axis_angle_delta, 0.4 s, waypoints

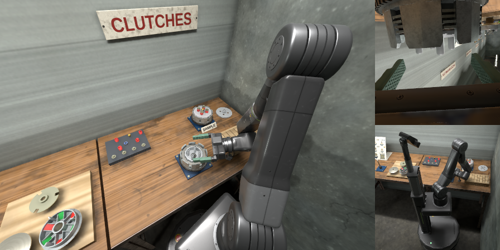R 145 320 967, -74 64 -19, -66 -76 0, 110. Base. Head 50 45. Camera -117 64 1476, 45 54 -71, 77 -64 0

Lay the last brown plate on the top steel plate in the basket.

position: 6.1 -1.9 4.7; rotation: -0.25 -0.97 0.07 13.8; gripper: 7.0
